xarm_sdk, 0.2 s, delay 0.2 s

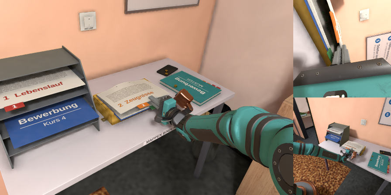R 797 -410 93, 100 -9 0, 0 0 100, 3. Base. Camera 270 199 641, 56 -61 -56, -70 -71 8
arm.set_servo_cartesian([796.6, -410.2, 93.2, 89.9, -0.1, 84.7])
arm.set_gripper_position(25)
base.move(0.0, 0.0, 0.0)

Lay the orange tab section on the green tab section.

arm.set_servo_cartesian([795.3, -412.4, 92.0, 89.9, -0.1, 84.7])
arm.set_gripper_position(4)
